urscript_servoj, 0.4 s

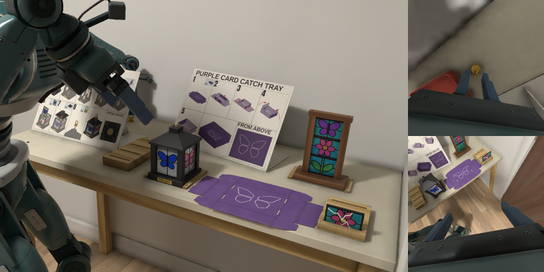R joints -8 62 58 132 -80 104 1, 318 -373 1166, 56 31 -77, 48 -87 -1, 110. L joints 75 90 -106 74 -81 60 -13, 305 646 848, -1 1 -100, 10 -99 -1, 27. Torso joints 437. Base. Camera 337 -1016 1352, 16 92 -35, 99 -16 5
servoj([-0.1426, 1.0842, 1.0144, 2.3109, -1.4003, 1.8142, 0.0254]) # right
rq_move(0) # right
servoj([1.3018, 1.5738, -1.8469, 1.2838, -1.4123, 1.0557, -0.2297]) # left
rq_move(193) # left
set_torso([0.437])
set_base([0.000, 0.000, 0.0000])

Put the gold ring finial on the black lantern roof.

servoj([1.2612, 1.5366, -1.8720, 1.2436, -1.3739, 0.9977, -0.2383]) # left
